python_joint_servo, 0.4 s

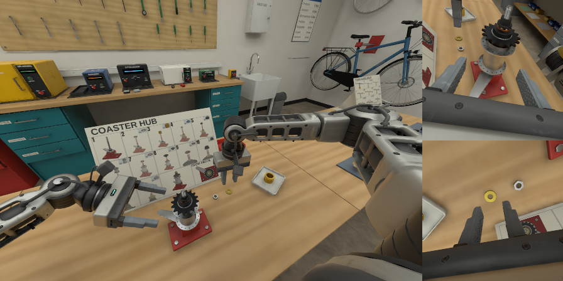R joints 85 61 -95 115 -96 83 -114, 393 -254 75, 1 0 -100, 20 98 0, 32. L joints 63 38 -79 95 -44 59 -81, 372 -11 124, -37 -85 -37, -92 40 0, 80. Torso joints 433. Base. Camera 119 -40 475, 74 -38 -56, -45 -89 0
right.servo_j([1.486, 1.072, -1.654, 2.012, -1.681, 1.442, -1.991])
right.gripper.move(0.032)
left.servo_j([1.101, 0.668, -1.372, 1.656, -0.775, 1.034, -1.421])
left.gripper.move(0.080)
torso.move(0.433)
base.move(0.000, 0.000, 0.000)

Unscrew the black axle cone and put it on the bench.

right.servo_j([1.637, 1.037, -1.597, 2.057, -1.526, 1.582, -1.055])
left.servo_j([1.104, 0.668, -1.372, 1.659, -0.775, 1.034, -1.417])
torso.move(0.432)
